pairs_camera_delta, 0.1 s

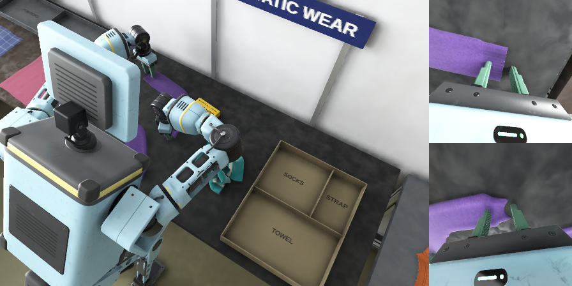R -183 -45 1397, 2 45 89, -13 89 -44, 44. L -305 -333 1576, 6 58 81, -73 -53 43, 40. Base. Camera 1184, 0 -52 -85

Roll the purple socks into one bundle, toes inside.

R: position x=+0 y=+1 z=+3 | L: position x=+1 y=+2 z=+2 grip=-1 | base forward=+0 left=+0 turn_left=+0.0
